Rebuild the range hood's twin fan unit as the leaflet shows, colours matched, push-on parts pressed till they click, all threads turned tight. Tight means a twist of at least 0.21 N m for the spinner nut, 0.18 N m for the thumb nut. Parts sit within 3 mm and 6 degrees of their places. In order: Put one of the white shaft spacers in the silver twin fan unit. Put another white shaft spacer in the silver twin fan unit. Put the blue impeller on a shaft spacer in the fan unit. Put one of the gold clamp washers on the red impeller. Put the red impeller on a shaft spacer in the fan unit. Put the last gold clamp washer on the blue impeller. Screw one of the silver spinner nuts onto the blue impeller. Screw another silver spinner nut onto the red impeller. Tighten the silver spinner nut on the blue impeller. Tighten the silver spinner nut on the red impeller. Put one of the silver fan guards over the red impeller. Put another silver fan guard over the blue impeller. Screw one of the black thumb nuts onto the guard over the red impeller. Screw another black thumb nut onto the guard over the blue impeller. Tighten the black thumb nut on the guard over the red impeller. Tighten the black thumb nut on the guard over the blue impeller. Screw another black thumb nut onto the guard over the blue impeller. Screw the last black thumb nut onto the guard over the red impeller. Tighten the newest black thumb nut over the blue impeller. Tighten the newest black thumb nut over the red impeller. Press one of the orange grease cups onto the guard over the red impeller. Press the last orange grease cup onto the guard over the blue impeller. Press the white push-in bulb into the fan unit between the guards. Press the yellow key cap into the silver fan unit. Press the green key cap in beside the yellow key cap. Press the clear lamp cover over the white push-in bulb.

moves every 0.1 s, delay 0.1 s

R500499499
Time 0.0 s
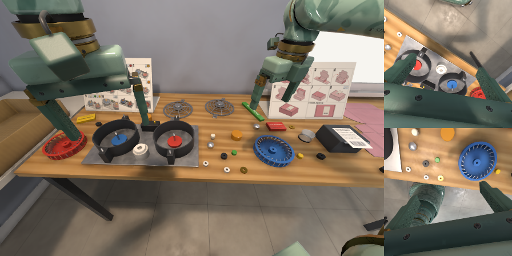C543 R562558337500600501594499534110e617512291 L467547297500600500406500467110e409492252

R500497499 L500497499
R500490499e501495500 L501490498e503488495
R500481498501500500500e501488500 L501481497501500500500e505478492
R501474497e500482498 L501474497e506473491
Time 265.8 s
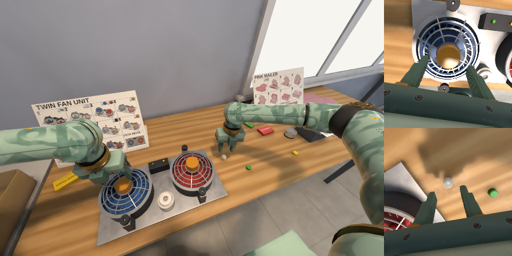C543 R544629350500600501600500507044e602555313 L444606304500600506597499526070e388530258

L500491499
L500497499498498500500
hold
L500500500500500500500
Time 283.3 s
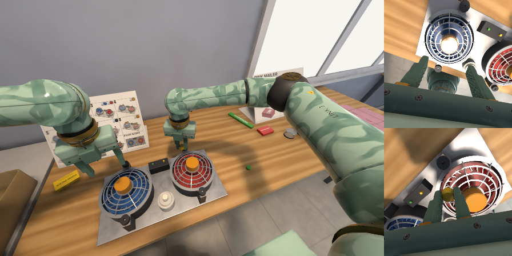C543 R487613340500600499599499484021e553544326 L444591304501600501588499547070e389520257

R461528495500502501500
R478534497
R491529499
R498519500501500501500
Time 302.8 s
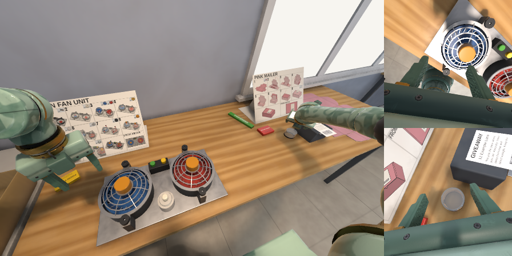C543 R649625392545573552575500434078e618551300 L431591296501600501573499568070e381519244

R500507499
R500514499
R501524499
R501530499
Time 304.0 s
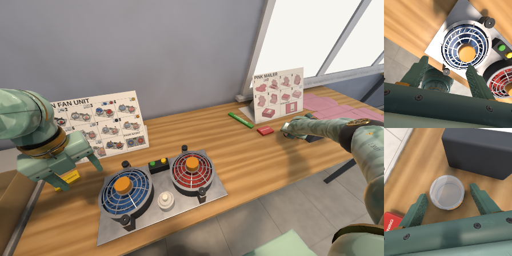C543 R649643392545573551575500434078e609562306 L431591296501600501573499568070e381519244

R500499499500501500460
R500500500500500500460
R500500500500500500490
R500500500500500500490
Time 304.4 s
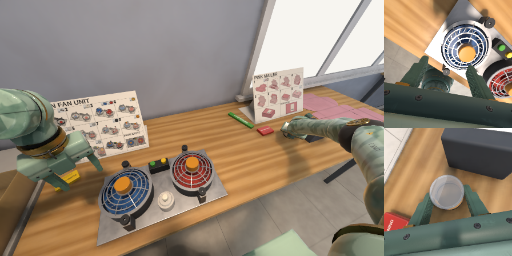C543 R649643392546573551575500433055e609562306 L431591296501600501573499568070e381519245

R500500500500500500490
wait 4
R500490500
R500479500
R500462499
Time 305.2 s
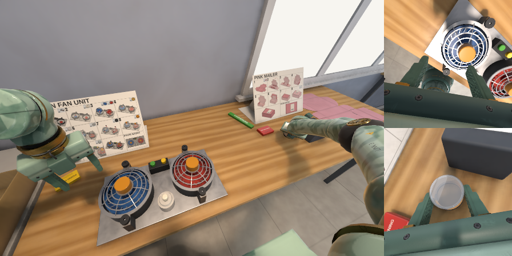C543 R649641392545573551575500434055e611559304 L431591296501600501573499568070e381519244

R500449499 L500499499
R500440499
R500436500
R501435500
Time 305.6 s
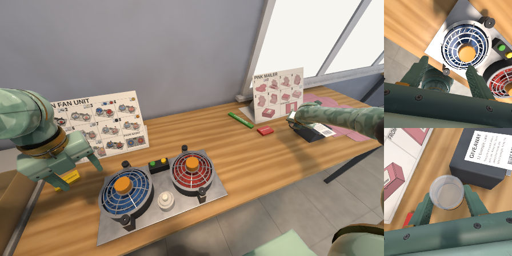C543 R649619392545573551575500434055e621548297 L431591296501600501573499568070e381519244

R501434500
R501434500
R500434499
R498434499500499500500
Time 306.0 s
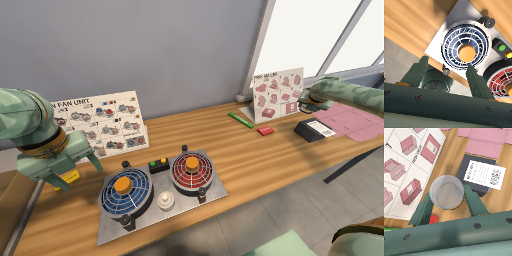C543 R649594391545573551575500434055e625543292 L431591296501600501573499568070e381519244

R495435497499497500500
R486438493499494500500
R475443487500491500500
R463454481500486499500
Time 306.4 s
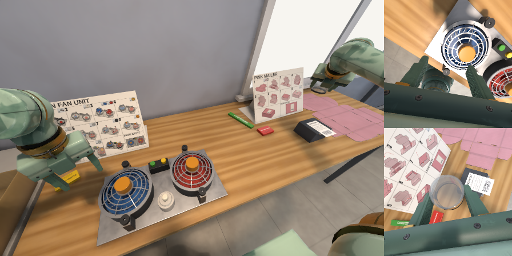C543 R646567390542574553578500438055e626539289 L431591296501600501573499568070e381519244

R452467476500481500500
R445481472500478500500
R440491470499476500500
R438498469499475500500
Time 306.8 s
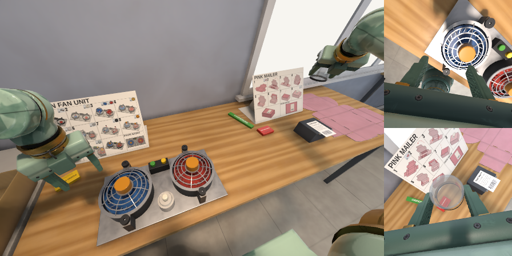C543 R627552380528572563591500459055e631539281 L431591296501600501573499568070e381519244

R438500468499475501500e507508485
R438500468499475501500e504509489 Le499502500
R438501468499475501500e503506492
R438500467499475501500e503501496
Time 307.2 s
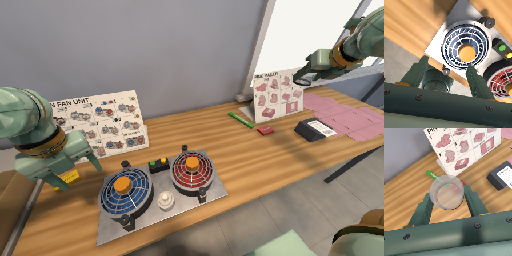C543 R599550366502572569600499498055e634542273 L431590296501600501573499568070e381518244

R438500466499475501500e500499498
R438500466499475500500e500498504
R437500466499475500500
R438500466499475501500
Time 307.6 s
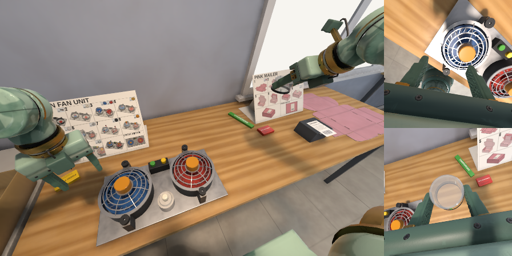C542 R576551354481572566596498529055e634542274 L431590296501600501573499568070e381519244

R438501465499475501500
R438500464500475501500
R438500464500475501500e488485522
R438500464499475500500e485481525
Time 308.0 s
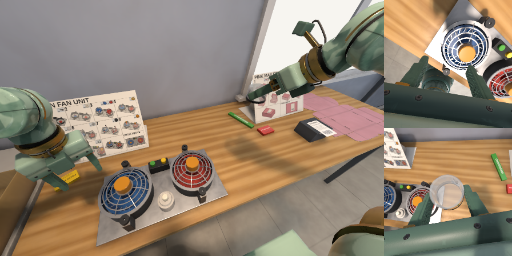C543 R546551338457572554577498564055e630537282 L431590296501600501573499568070e381518244

R439500463499475500500e481478529
R440500463499475501500e476479531
R440500464500475501500e470479534
R440500463500475501500e466478535
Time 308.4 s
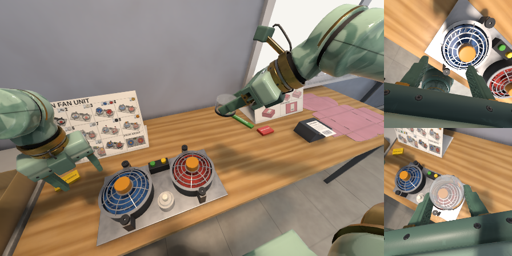C543 R524551325443573538554498584055e623530292 L431591296501600501573499568070e381519244

R441501462499475501500
R442506463499475501500
R444514465500476501500
R452529469500479501500
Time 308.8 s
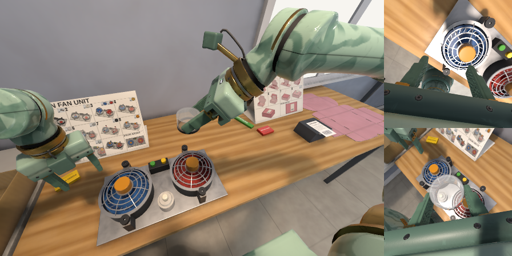C543 R496554309433573512516498599055e601522311 L431591296501600501573499568070e381519244

R461542474499483501500
R473553481499488501500
R484560488500493501500
R493564494
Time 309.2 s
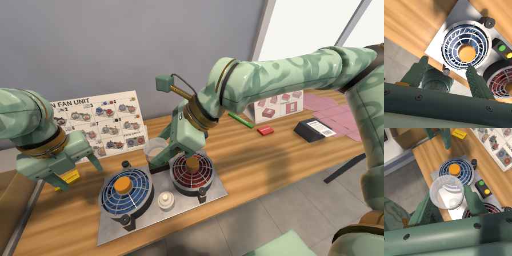C543 R482569300432573498496499600055e589529319 L431591296501600501573499568070e381519244

R498565497
R500566498
R500565499e497544497
R500558499
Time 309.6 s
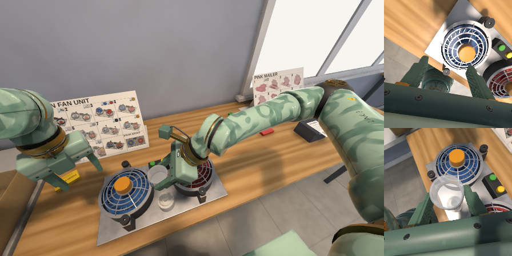C543 R479600299431573497493498600055e585552321 L431591296501600501573499568070e381519244

R501550499
R501536499
R501523499
R500510499
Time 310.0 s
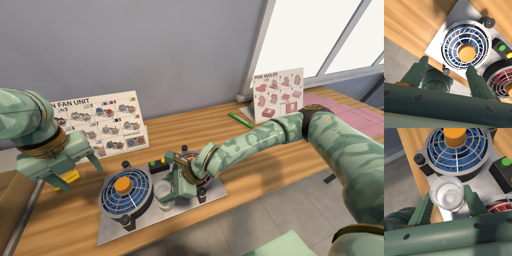C543 R479618300431573497494498600055e585562319 L431591296501600501573499568070e381519244

hold
R500500500
hold
R500501499
R500505499
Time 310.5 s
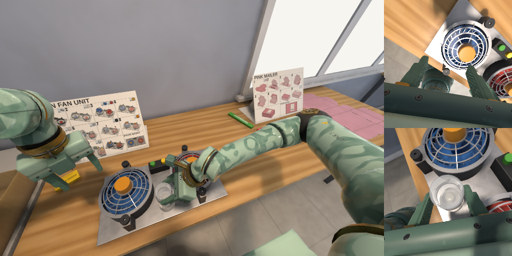C543 R479620300432573497494498600055e585564319 L431591296501600501573499568070e381519244

R501509500
R501512500499500500500
R500514500
R500512499
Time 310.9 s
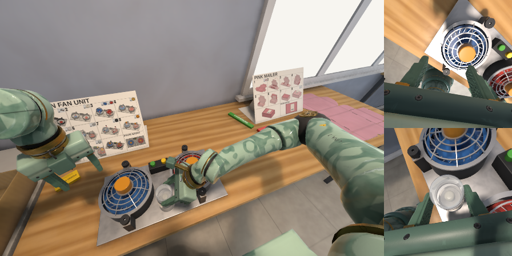C543 R479625300432573496494499600055e584567318 L431591296501600501573499568070e381519244

R500509499
R500506500
R501505499
R501503499
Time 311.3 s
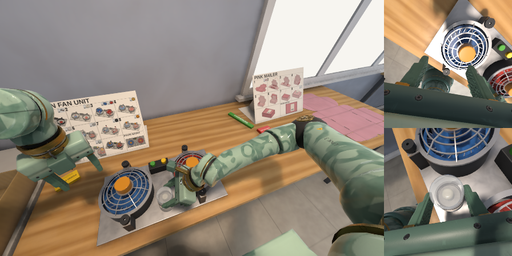C543 R479629300432573496494499600055e584569317 L431591296501600501573499568070e381519244

hold
hold
R500502500
R500505500500500499500
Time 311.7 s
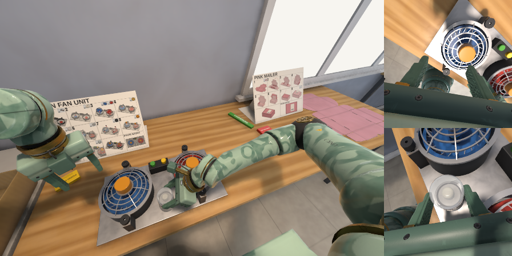C543 R479630300432573496494499600055e584569317 L431591296501600501573499568070e381519244

R499506500
R499506500500500499500
R499507500500500498500
R499509500
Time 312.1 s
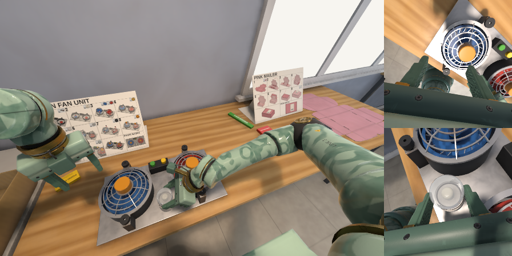C542 R479631300432573496494499600055e584570317 L431591296501600501573499568070e381519245

hold
R499509500500500498500
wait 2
R499505500
R500502500500500499500
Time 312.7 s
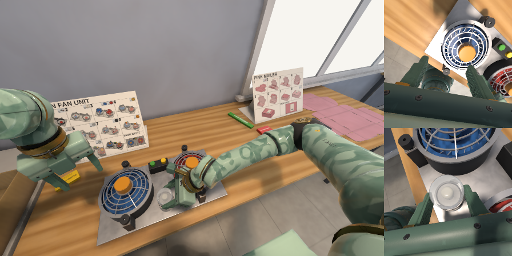C542 R479631300432573497494499600055e583570317 L431591296501600501573499568070e381519245

R501500500500500500500
R501498500
R501497500
R501497500499500501500
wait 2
R501498500500500500519
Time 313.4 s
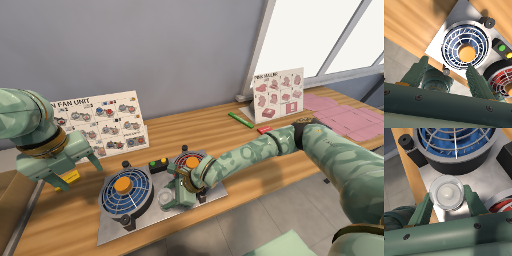C543 R479631300432573496494499600055e584570317 L431591296501600501573499568070e381519244

hold
R501499499
hold
hold
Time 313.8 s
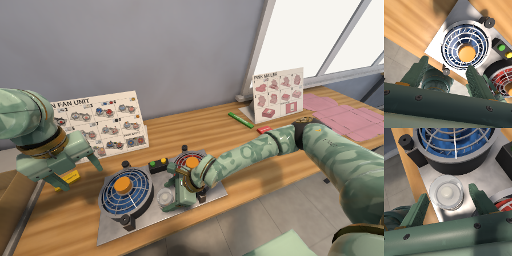C543 R479630300432573496494499600074e584570317 L431591296501600501573499568070e381519244

hold
R500500500
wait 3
R500490499
R500481499
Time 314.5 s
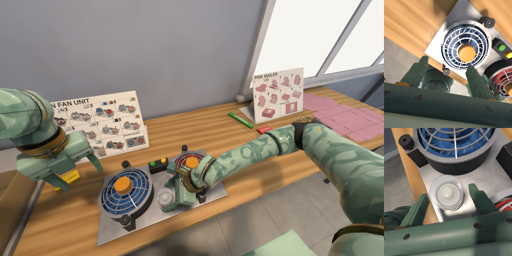C543 R479631300432573496494499600074e584570317 L431591296501600501573499568070e381519244

R500477500500500499500
R500476500500500497500
R501471499501498489500
R504466499502497479500e465442521
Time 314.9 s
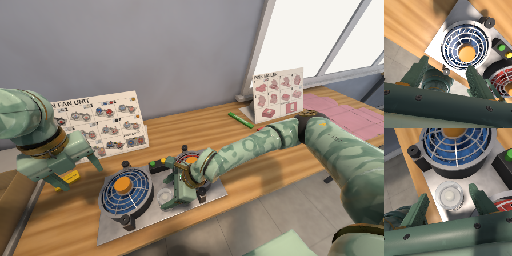C543 R479622300433574497494499600074e584564319 L431591296501600501573499568070e381519244

R506457500503495469500e447420518
R509449501505494463500e438407506
R509449500505494465500e444417494
R508457499505495471500
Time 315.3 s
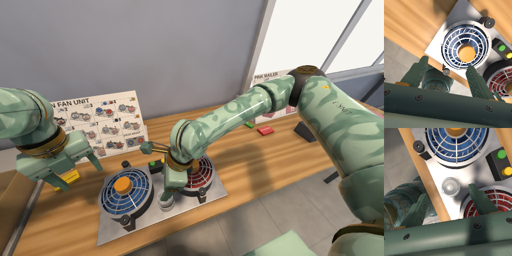C543 R482601299473596497485499599074e560526324 L431591296501600501573499568070e381519244

R505470499503497480500
R503482500502498488500
R502492500501499494500
hold
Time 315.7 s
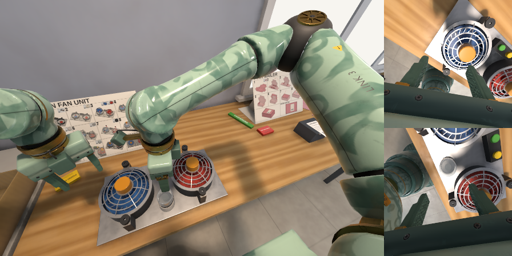C543 R484590299497600500481499598074e551515321 L431591296501600501573499568070e381519245

hold
hold
hold
hold
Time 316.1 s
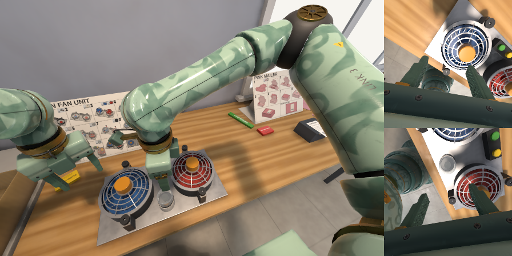C543 R484590299499600500480500598074e550514320 L431591296501600501573499568070e381519244

hold
hold
hold
hold
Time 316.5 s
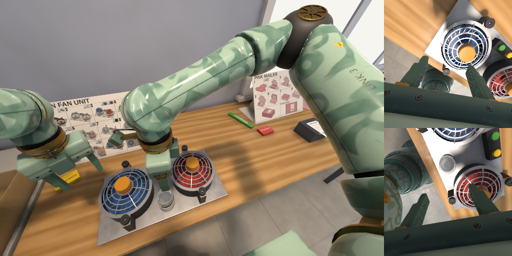C543 R484590299499600500480500598074e550514320 L431591296501600501573499568070e381519244

hold
hold
hold
hold
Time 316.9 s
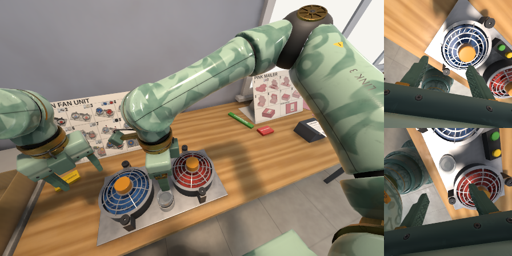C543 R484590299499600500480500598074e550514320 L431591296501600501573499568070e381519244

done
